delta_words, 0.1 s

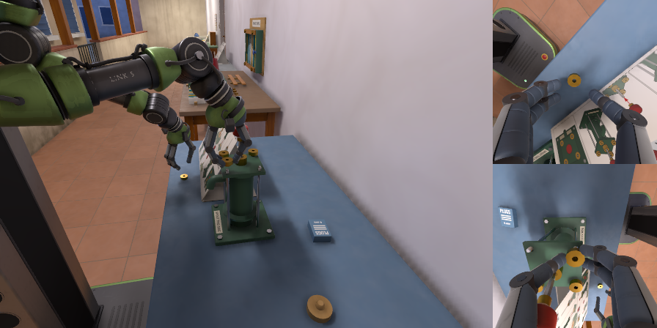R -43 291 547, 0 100 0, -96 0 -26, 18, tips 0 -20 145, 12 15 145, -12 16 145. L -237 465 841, 0 100 0, 64 0 77, 41, tips 0 30 146, 12 -29 146, -12 -28 147. Base. Camera 1259, 1 49 87, 100 -1 0

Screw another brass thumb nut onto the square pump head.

R left 1 down 7 tipaway 0 close 15t500520493i500483493m500483493 L right 1 down 22 near 1 open 1t500500499i500500500m500500500 B500500500
